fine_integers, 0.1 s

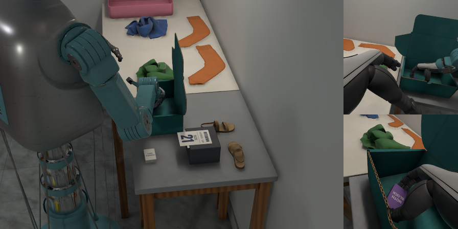R 441 -17 25, -9 37 -93, 99 8 -7, 57, tips 15 9 124, 21 80 125, 4 81 125. L 361 142 199, -13 -73 -67, -99 17 0, 96, tips 15 12 123, 21 -106 124, 4 -106 125. Base. Camera -546 -1157 1119, 56 57 -60, 72 -70 0
44122,-1729,2459,-19097,-20468,-3008,5662,1545,905,12445,2115,8047,12528,418,8085,12549,36055,14236,19945,15546,-18452,6842,9600,1519,1200,12309,2119,-10572,12422,411,-10625,12528,0,0,0

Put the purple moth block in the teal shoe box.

44137,-1802,2392,-19110,-20462,-3000,5869,1547,864,12448,2125,8115,12530,419,8225,12548,36059,14230,19948,15547,-18457,6839,9600,1514,1192,12312,2123,-10561,12426,406,-10614,12531,-2,4,0
